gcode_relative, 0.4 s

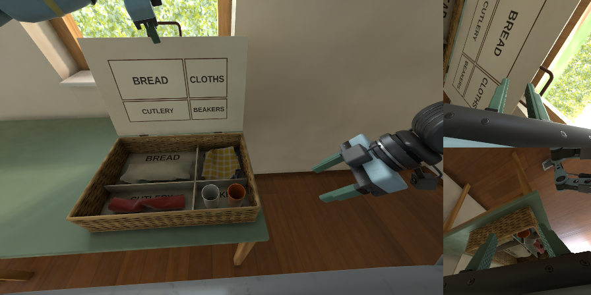R 366 -260 215, 12 46 -88, -97 26 1, 72. L 702 154 465, 67 5 -74, 71 24 66, 30. Base. Head -3 46. Camera 187 -4 531, 70 -4 -72, -5 -100 0

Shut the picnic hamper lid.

T2 G91 G1 X44.1 Y-1.7 Z35.7 A7.4 B-3.5 C-9.2 S30.2
